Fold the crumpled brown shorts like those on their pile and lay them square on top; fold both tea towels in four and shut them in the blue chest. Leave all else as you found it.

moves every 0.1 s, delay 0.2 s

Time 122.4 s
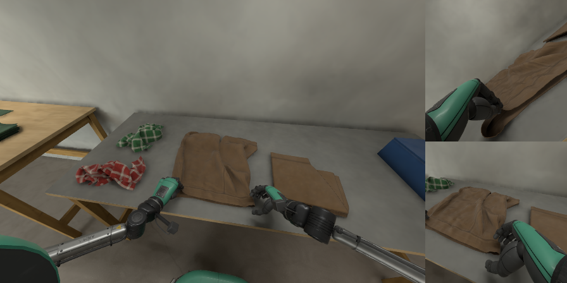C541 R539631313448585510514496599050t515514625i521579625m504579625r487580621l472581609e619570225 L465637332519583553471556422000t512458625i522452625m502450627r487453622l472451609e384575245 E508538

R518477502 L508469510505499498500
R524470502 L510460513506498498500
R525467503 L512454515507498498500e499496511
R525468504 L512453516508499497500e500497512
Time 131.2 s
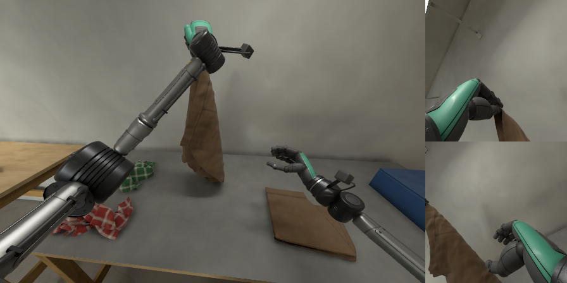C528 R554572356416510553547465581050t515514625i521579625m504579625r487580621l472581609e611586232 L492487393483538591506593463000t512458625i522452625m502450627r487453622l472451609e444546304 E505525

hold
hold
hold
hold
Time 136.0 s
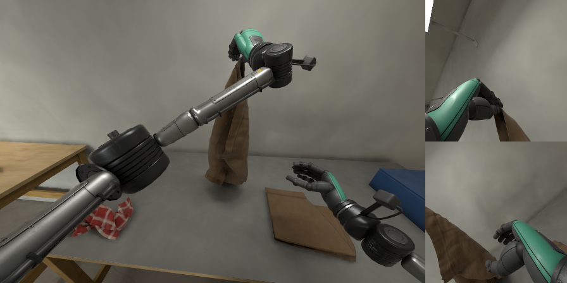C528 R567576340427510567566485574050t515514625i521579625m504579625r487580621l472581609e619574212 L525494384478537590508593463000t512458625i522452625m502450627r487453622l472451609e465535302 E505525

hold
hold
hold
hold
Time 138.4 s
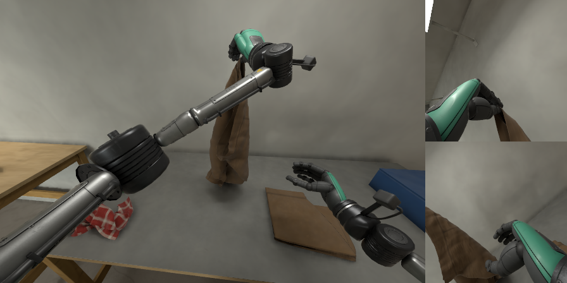C528 R567576340427510567566485574050t515514625i521579625m504579625r487580621l472581609e619574212 L525494384478537590508593463000t512458625i522452625m502450627r487453622l472451609e465535302 E505525

hold
hold
hold
hold
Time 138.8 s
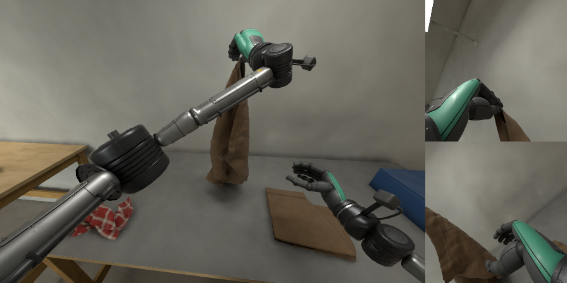C528 R567576340427510567566485574050t515514625i521579625m504579625r487580621l472581609e619574212 L525494384478537590508593463000t512458625i522452625m502450627r487453622l472451609e465535302 E505525

hold
hold
hold
hold
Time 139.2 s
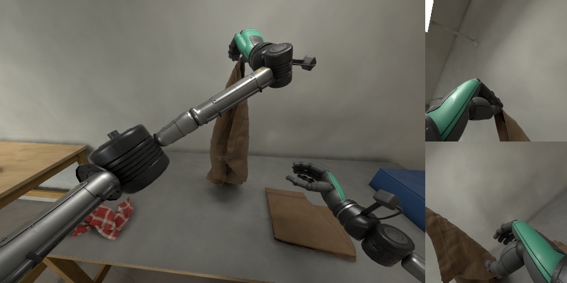C528 R567576340427510567566485574050t515514625i521579625m504579625r487580621l472581609e619574212 L525494384478537590508593463000t512458625i522452625m502450627r487453622l472451609e465535302 E505525

hold
hold
hold
hold
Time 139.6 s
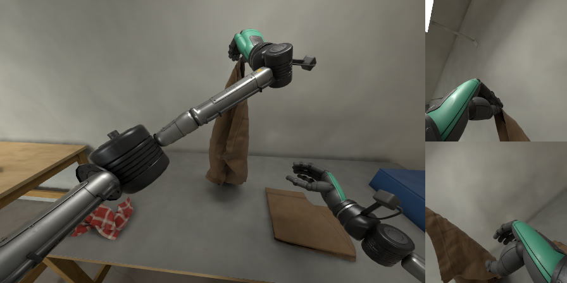C528 R567576340427510567566485574050t515514625i521579625m504579625r487580621l472581609e619574212 L525494384478537590508593463000t512458625i522452625m502450627r487453622l472451609e465535302 E505525

hold
hold
hold
hold
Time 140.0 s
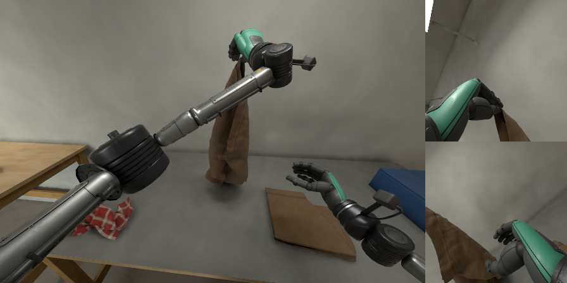C528 R567576340427510567566485574050t515514625i521579625m504579625r487580621l472581609e619574212 L525494384478537590508593463000t512458625i522452625m502450627r487453622l472451609e465535302 E505525

hold
hold
hold
hold
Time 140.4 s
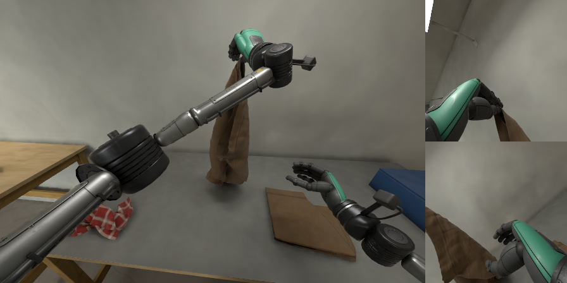C528 R567576340427510567566485574050t515514625i521579625m504579625r487580621l472581609e619574212 L525494384478537590508593463000t512458625i522452625m502450627r487453622l472451609e465535302 E505525

hold
hold
hold
hold
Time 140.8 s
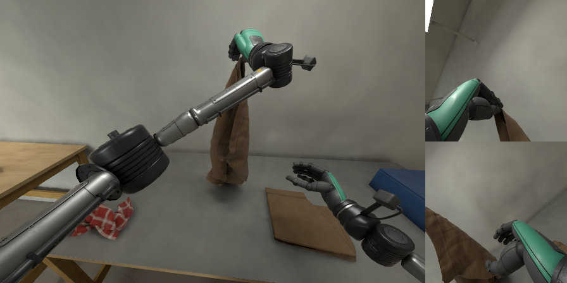C528 R567576340427510567566485574050t515514625i521579625m504579625r487580621l472581609e619574212 L525494384478537590508593463000t512458625i522452625m502450627r487453622l472451609e465535302 E505525

hold
hold
hold
hold
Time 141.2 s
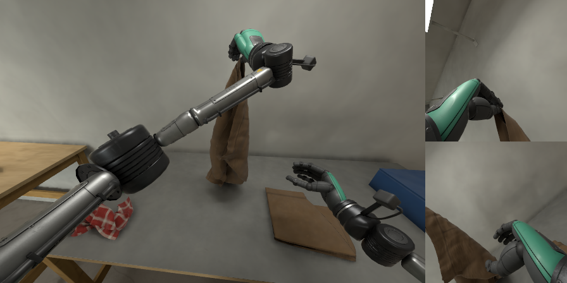C528 R567576340427510567566485574050t515514625i521579625m504579625r487580621l472581609e619574212 L525494384478537590508593463000t512458625i522452625m502450627r487453622l472451609e465535302 E505525

hold
hold
hold
hold
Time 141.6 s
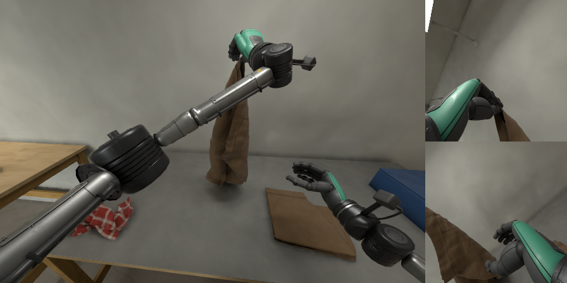C528 R567576340427510567566485574050t515514625i521579625m504579625r487580621l472581609e619574212 L525494384478537590508593463000t512458625i522452625m502450627r487453622l472451609e465535302 E505525

hold
hold
hold
hold
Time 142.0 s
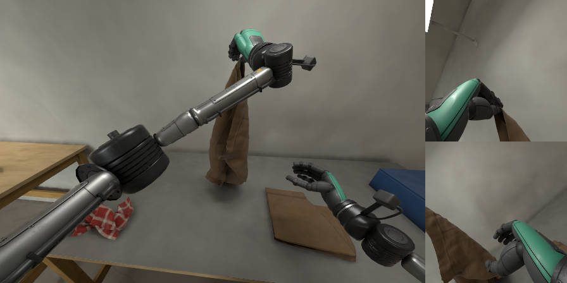C528 R567576340427510567566485574050t515514625i521579625m504579625r487580621l472581609e619574212 L525494384478537590508593463000t512458625i522452625m502450627r487453622l472451609e465535302 E505525

hold
hold
hold
hold
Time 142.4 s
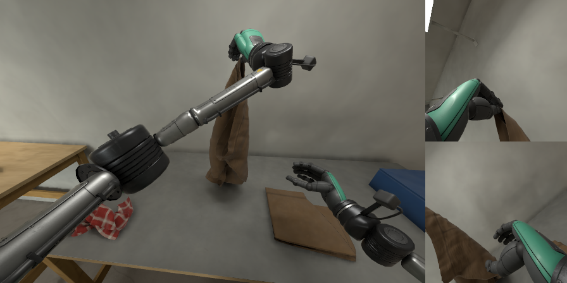C528 R567576340427510567566485574050t515514625i521579625m504579625r487580621l472581609e619574212 L525494384478537590508593463000t512458625i522452625m502450627r487453622l472451609e465535302 E505525

hold
hold
hold
hold
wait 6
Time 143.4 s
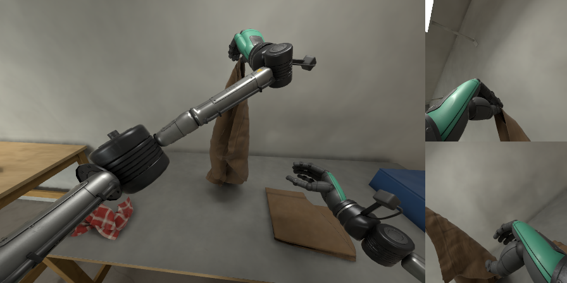C528 R567576340427510567566485574050t515514625i521579625m504579625r487580621l472581609e619574212 L525494384478537590508593463000t512458625i522452625m502450627r487453622l472451609e465535302 E505525

hold
hold
hold
hold
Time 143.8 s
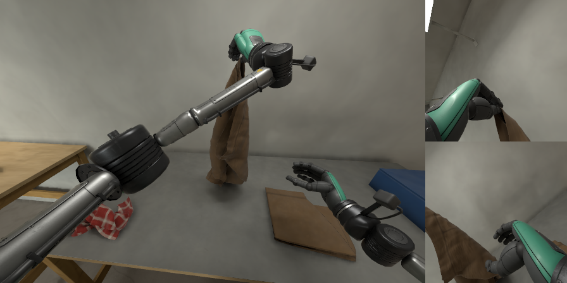C528 R567576340427510567566485574050t515514625i521579625m504579625r487580621l472581609e619574212 L525494384478537590508593463000t512458625i522452625m502450627r487453622l472451609e465535302 E505525

hold
R491499500499504500500t500497500i500503500m500503500r500503500l500504500
R481499501498508501500t500493500i500507500m500507500r500507500l501505500
R469498501497513502500
R461498501496516502500
R456498501495517502500l500502500
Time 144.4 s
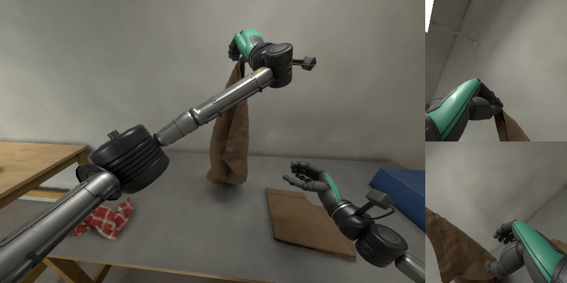C528 R562576340432511572571487569059t515510625i521584625m504584625r487584622l473586609e619575218 L525494384478537590508593463000t512458625i522452625m502450627r487453622l472451609e465535302 E505525

R456498502494517503500
R457498502494518503500l499502500
R458498502495518502500
R459499502495518502500
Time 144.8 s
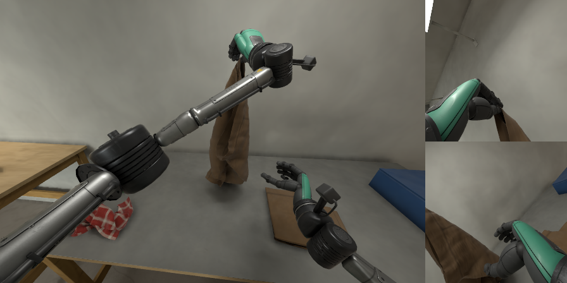C528 R545576342450514585586494551064t515507625i521586625m504586625r487586621l473588609e602595232 L525494384478537590508593463000t512458625i522452625m502450627r487453622l472451609e465535302 E505525

R459499503495518503500
R459498504495518502500
R458498505496518501500
R457498508497518501500
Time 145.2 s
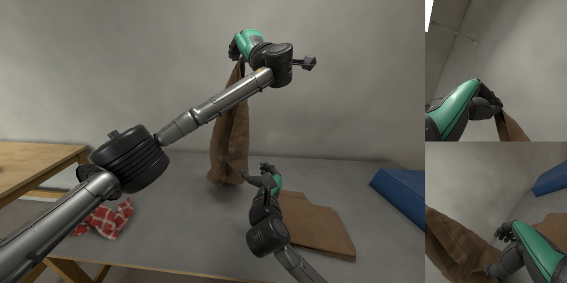C528 R529575343472519594596500528064t515507624i521586625m504586625r487586621l472589609e574607247 L525494384478537590508593463000t512458625i522452625m502450627r487453622l472451609e465535302 E505525

R456497512497518500500e439486536
R461497516497517500500e451475542
R470497520498516500500e462469542
R484502528498512500500e479470536
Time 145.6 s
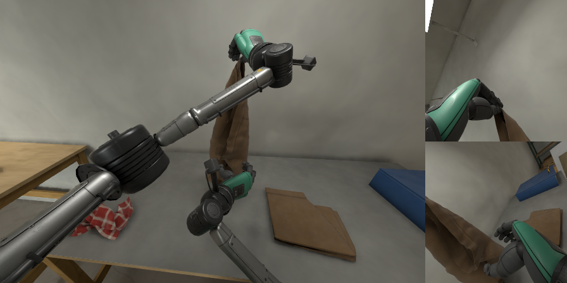C528 R512574347497523597600500503064t515507624i521586625m504586625r487586621l472589609e549602261 L525493384478537590508593463000t512458625i522452625m502450627r487453622l472451609e465535302 E505525

R496506533e494473530
R503508531499502500500e504479523
R504507524e506485516
R503504513e505492509
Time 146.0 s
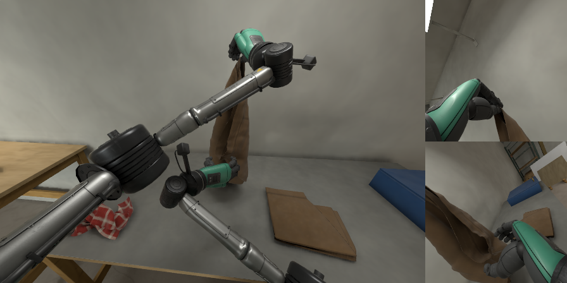C528 R507575358511525596599500488064t515507624i521586625m504586625r487586621l472589609e544590274 L525493384478537590508593463000t512458625i522452625m502450627r487453622l472451609e465535302 E505525

hold
hold
hold
hold
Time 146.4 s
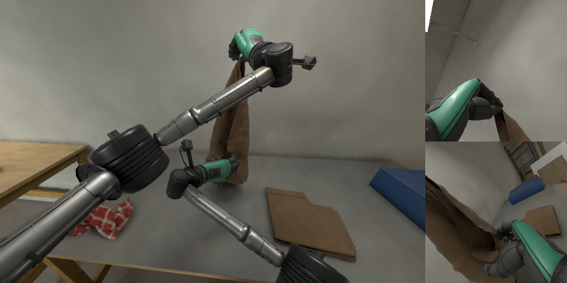C528 R508576363512525596599500488064t515507624i521586625m504586625r487586621l472589609e544588276 L525493384478537590508593463000t512458625i522452625m502450627r487453622l472451609e465535302 E505525

hold
R500500500
hold
hold
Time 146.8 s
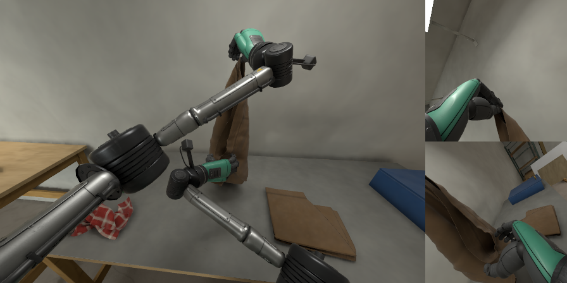C528 R508576363511525596599500488064t515507624i521586625m504586625r487586621l472589609e544588276 L525493384478537590508593463000t512458625i522452625m502450627r487453622l472451609e465535302 E505525

hold
hold
hold
hold
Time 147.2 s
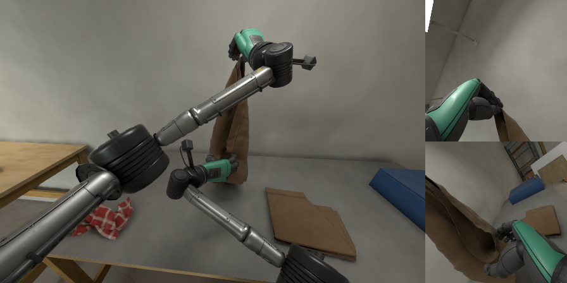C528 R508576363511525596599500488064t515507624i521586625m504586625r487586621l472589609e544588276 L525493384478537590508593463000t512458625i522452625m502450627r487453622l472451609e465535302 E505525

hold
hold
hold
hold
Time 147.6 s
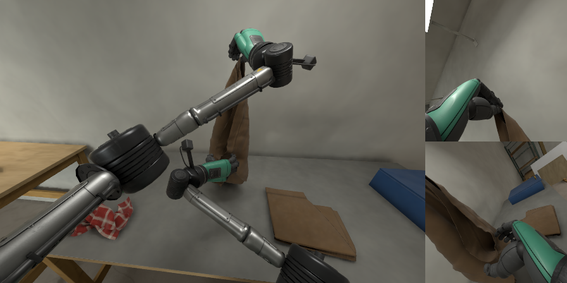C528 R508576363511525596599500488064t515507624i521586625m504586625r487586621l472589609e544588276 L525493384478537590508593463000t512458625i522452625m502450627r487453622l472451609e465535302 E505525

hold
hold
hold
hold
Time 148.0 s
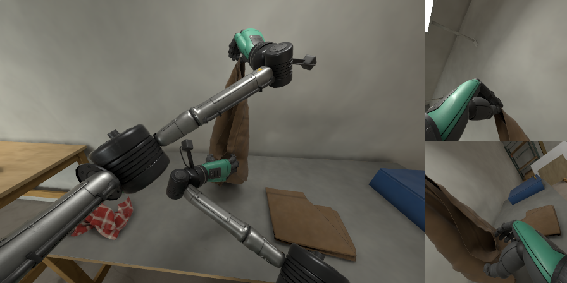C528 R508576363511525596599500488064t515507624i521586625m504586625r487586621l472589609e544588276 L525493384478537590508593463000t512458625i522452625m502450627r487453622l472451609e465535302 E505525

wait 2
R501500501t500495500i500505500m500505500r500505500l500504498
R502501502t500492500i500508500m500508500r500508500l500507497e504497503
R502502502e506495505
R502502503r500504500e506495505
R501503505e503495505
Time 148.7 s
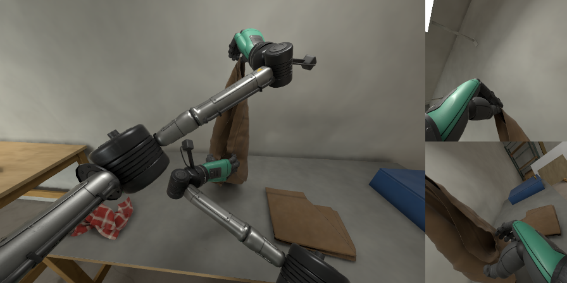C528 R508577364511525596599500488075t515502625i521592625m504592625r487592622l472594607e546587277 L525493384478537590508593463000t512458625i522452625m502450627r487453622l472451609e465535302 E505525

R500502508e501493506
R499502509e500492506
R499502509e500492505
R499501506
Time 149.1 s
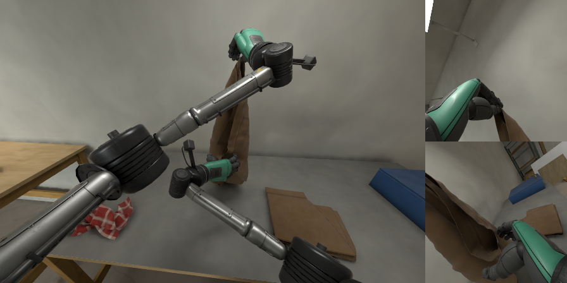C528 R509578366512525596599500488080t515499624i521594625m504594625r487595622l472596606e546584279 L525493384478537590508593463000t512458625i522452625m502450627r487453622l472451609e465535302 E505525

hold
hold
Rt500502500i500497500m500497500r500497500l501489503
Rt500505500i500494500m500495500r500495500l501487503
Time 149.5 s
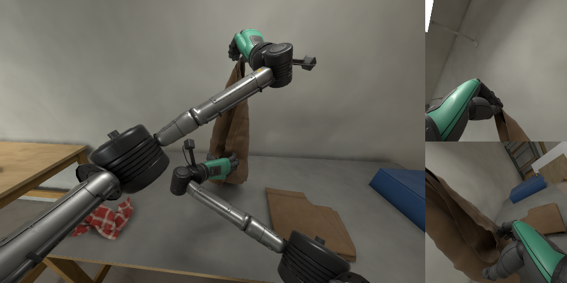C528 R509579369512525596599500488080t515499624i521594625m504594625r487595622l472596606e546583280 L525494384478537590508593463000t512458625i522452625m502450627r487453622l472451609e465535302 E505525

Rm500495500r500495500
Rt500504500i500494500m500495500r500495500l500494500
Rt500504500i500495500m500495500r500495500l500496500
Rt500504500i500494500m500495500r500495500l500496500
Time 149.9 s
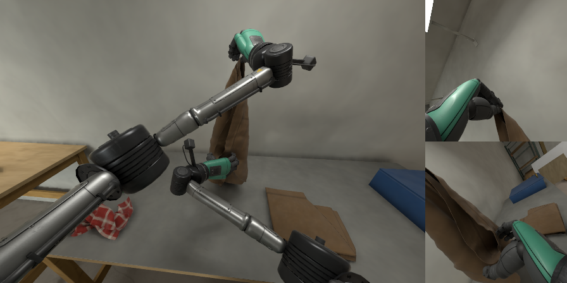C528 R509579369512525596599500488071t515503624i521588625m504589625r487590622l473583609e546583280 L525494384478537590508593463000t512458625i522452625m502450627r487453622l472451609e465535302 E505525

Rt500504500i500495500m500495500r500495500l500495500
Rt500504500i500495500m500495500r500495500
Rt500505500i500495500m500495500r500495500l500496500
Rt500505500i500495500m500495500r500495500l500495500
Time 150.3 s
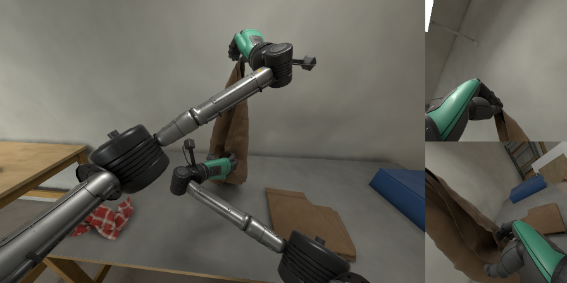C528 R509579369512525596599500488060t515508624i521581625m504583625r487584622l473577609e546583280 L525494384478537590508593463000t512458625i522452625m502450627r487453622l472451609e465535302 E505525

Rt500505500i500495500m500495500r500495500l500495500
Rt500505500i500495500m500495500r500495500l500495500
Rt500505500i500495500m500495500r500495500l500495500
Rt500505500i500495500m500495500r500495500l500495500
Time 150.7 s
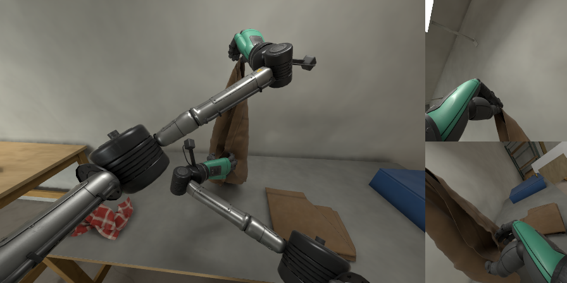C528 R509579369512525596599500488048t515513624i521576625m504577625r487577622l473572609e546583280 L525494384478537590508593463000t512458625i522452625m502450627r487453622l472451609e465535302 E505525

Rt500505500i500495500m500495500r500495500l500495500
Rt500505500i500495500m500495500r500495500l500495500
Rt500505500i500495500m500495500r500495500l500495500
Rt500505500i500495500m500495500r500495500l500495500
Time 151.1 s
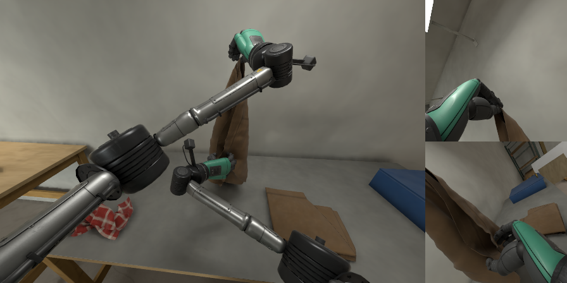C528 R509579369512525596599500488036t515519625i521569625m504571625r487571622l473566609e546583280 L525494384478537590508593463000t512458625i522452625m502450627r487453622l472451609e465535302 E505525

Rt500505500i500495500m500495500r500495500l500495500
Rt500506500i500495500m500495500r500495500l500495500
Rt500506500i500495500m500495500r500495500l500495500
Rt500506500i500495500m500495500r500495500l500495500
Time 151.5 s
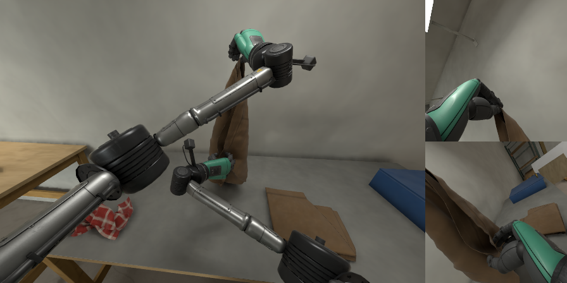C528 R509579369512525596599500488024t515525625i521563625m504564625r487565622l472559609e546583280 L525494384478537590508593463000t512458625i522452625m502450627r487453622l472451609e465535302 E505525

Rt500506500i500495500m500495500r500495500l500495500
Rt500506500i500494500m500495500r500495500l500495500
Rt500506500i500494500m500494500r500495500l500495500
Rt500506500i500494500m500494500r500495500
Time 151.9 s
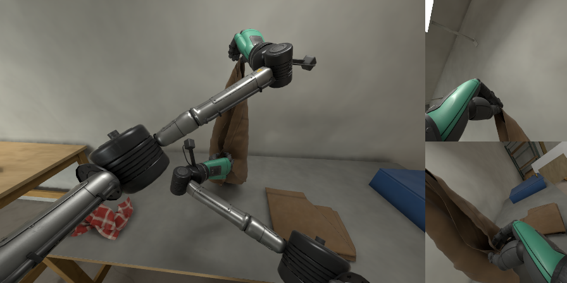C528 R509579369512525596599500488011t515532625i521558626m504558626r487559622l472553609e546583280 L525494384478537590508593463000t512458625i522452625m502450627r487453622l472451609e465535302 E505525

Rt500506500i500494499m500494500r500495500
Rt500506499i500493498m500494499r500495500
Rt500508499m500494499r500494500
Rt500507499i499497499m500499499
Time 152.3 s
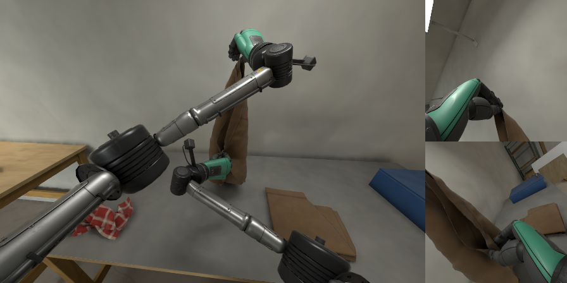C528 R509579369512525596599500488000t515537625i521552626m504552626r487553622l472549609e546583280 L525494384478537590508593463000t512458625i522452625m502450627r487453622l472451609e465535302 E505525

Rt501519493i498490496m501496497
Rt503533484i497481492m501491495
Rt505541476i497475488m501487493
Rt505540477
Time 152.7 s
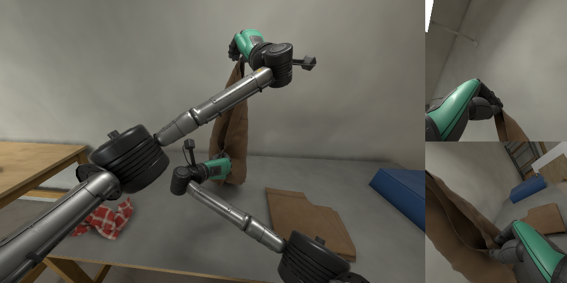C528 R509579369512525596599500488000t515539625i521553626m504551626r487548622l472549609e546583280 L525494384478537590508593463000t512458625i522452625m502450627r487453622l472451609e465535302 E505525

hold
hold
hold
hold
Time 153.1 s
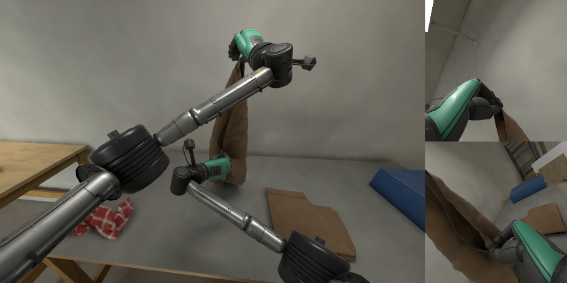C528 R509579369512525596599500488000t516540625i522552626m506550626r487547622l472549609e546583280 L525494384478537590508593463000t512458625i522452625m502450627r487453622l472451609e465535302 E505525

hold
hold
hold
hold
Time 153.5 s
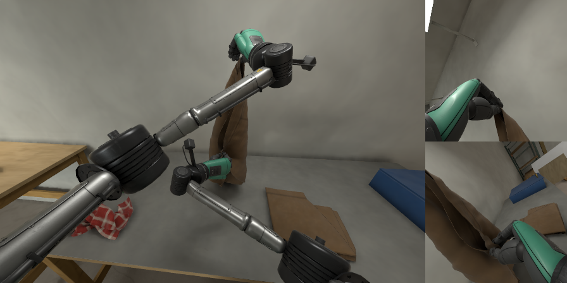C528 R509579369512525596599500488000t516540625i522552626m506550626r487547622l472549609e546583280 L525494384478537590508593463000t512458625i522452625m502450627r487453622l472451609e465535302 E505525

hold
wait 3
R502498500500497498500 L490498500500502499500e487498504
R505496500500494495500e518500503 L480498501500505498500e469500507
R509494501500491491500e526503500 L466499504499509498500e454506508
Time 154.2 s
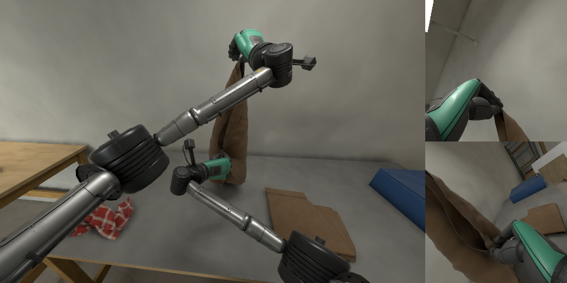C528 R509578369510525596599499489000t516540625i522552626m506550626r487547622l472549609e547584280 L524493384479537590508593463000t512458625i522452625m502450627r487453622l472451609e463535302 E505525

R510492502501489489500e528507496 L458500505498512498500e446513506
R512491502501487488500e529510492 L454499505498513498500e446519502
R512489502501487487500e532506493 L455499503498513497500e451521498
R513488503501487487500 L458498503499513497500e454517495
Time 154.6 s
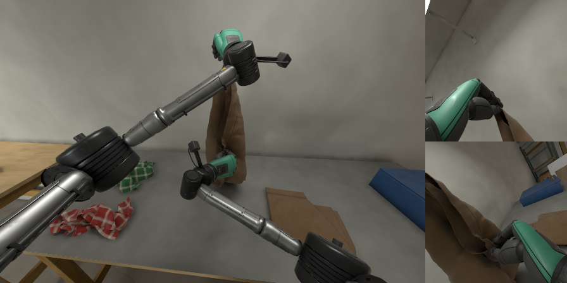C528 R512575369500524597599485504000t516541625i522552626m506550626r487547622l472549609e558586279 L509493386494540592505592461000t512458625i522452625m502450627r487453622l472451609e443540304 E505525

R512487503501487488500 L462499504499513498500
R512487504501487488500 L466499505499512498500
R511486504502487487500 L469498504498511498500
R511487503503488487500 L472499503498508498500
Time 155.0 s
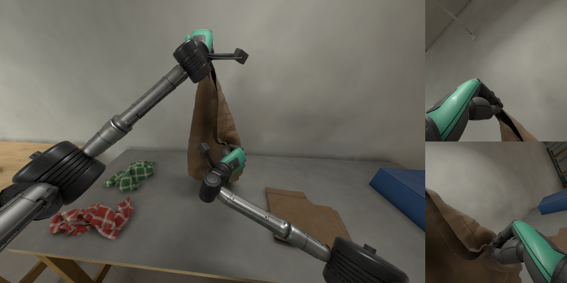C528 R517570371486525596592468522000t515541625i522552626m506550626r487547622l472549609e572585278 L494493388512541590500591458000t512458625i522452625m502450627r487453622l472451609e426545302 E505525

R510486503505489487500 L475499503499505498500
R510485504506489487500 L478501503499504498500
R511485504506488487500 L479502503499504498500e480500491
R511484504505488487500 L479502503498504499500e481499491
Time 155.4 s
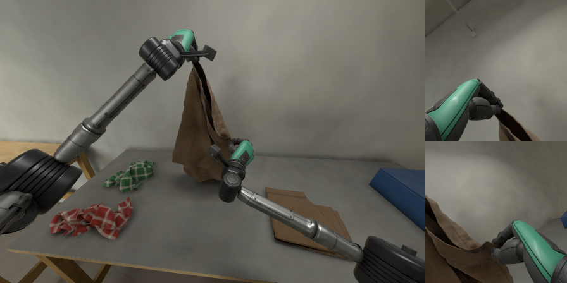C528 R521565373475523594580450533000t515541625i522552626m506551626r487547622l472549609e584581276 L484493390521543588499590457000t512457625i522452625m502450627r487453622l472451609e416547298 E505525

R510483504505489488500 L480502503498504499500e484499492
R509483505506489488500 L481503503498504499500e487501493
R510482505506488487500 L483504504499504499500e486501492
R510481506506488487500 L483505504499504499500
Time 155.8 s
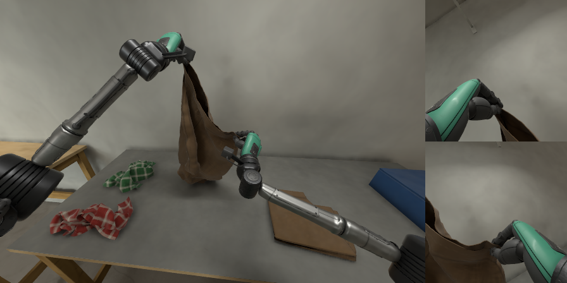C528 R524559375464521591564435540000t515541625i522552626m506551626r487547622l472549609e595574273 L476495391527544585498589454000t512457625i522452625m502450627r487453622l472451609e410547295 E505525

R510479506506488487500 L483505504499504498500
R509478507506489487500 L484505503498505498500
R509478507505489487500 L484506504498505499500
R509478508505489487500e514479496 L484506504499504499500
